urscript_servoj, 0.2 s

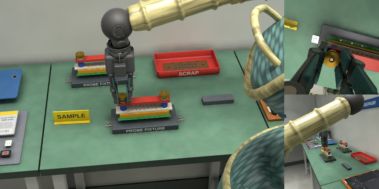R joints 119 31 66 104 -67 -77 -83, 710 -45 116, 0 0 -100, -53 -85 0, 25. Torso joints 478. Camera -243 524 963, 66 -44 -61, -57 -82 -3
servoj([2.0802, 0.5343, 1.1558, 1.8112, -1.1719, -1.3515, -1.4475])
rq_move(198)
set_torso([0.478])

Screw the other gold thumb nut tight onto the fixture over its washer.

servoj([2.1207, 0.5170, 1.1024, 1.8109, -1.1360, -1.3122, -1.0025])
rq_move(211)
